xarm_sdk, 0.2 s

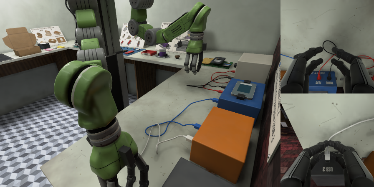R 578 -507 895, 29 0 -96, 0 100 -1, 0, tips 18 -2 146, 18 7 147, -18 12 146, -18 -13 146. L 465 103 961, 0 0 -100, 0 100 0, 22, tips 19 19 146, 18 -19 147, -18 -19 147, -18 19 147. Base. Camera 726 -621 1244, -57 66 -48, 78 63 -7
right.set_servo_cartesian([577.8, -507.2, 894.9, -179.7, 16.9, -179.7])
right.set_gripper_position(0)
right.move_thumb(18.5, -1.8, 146.3)
right.move_index(18.4, 7.4, 146.9)
right.move_middle(-18.4, 12.4, 146.1)
right.move_ring(-18.4, -12.7, 145.5)
left.set_servo_cartesian([465.1, 103.1, 960.9, 180.0, 0.0, 180.0])
left.set_gripper_position(147)
left.move_thumb(18.7, 18.7, 146.5)
left.move_index(18.4, -19.1, 146.8)
left.move_middle(-18.4, -19.1, 147.1)
left.move_ring(-18.4, 19.0, 147.0)
base.move(0.0, 0.0, 0.0)

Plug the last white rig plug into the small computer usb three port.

right.set_servo_cartesian([582.4, -506.9, 894.8, -178.7, 17.8, -179.2])
right.move_thumb(18.0, 27.7, 125.9)
right.move_index(18.4, -35.1, 115.0)
right.move_middle(-18.4, -29.2, 117.0)
right.move_ring(-18.4, 27.7, 118.0)
left.set_servo_cartesian([465.0, 103.3, 960.9, 180.0, 0.0, 180.0])
left.set_gripper_position(150)
left.move_thumb(18.7, 18.8, 146.5)
left.move_middle(-18.4, -19.8, 147.1)
base.move(0.1, 0.0, 0.0)
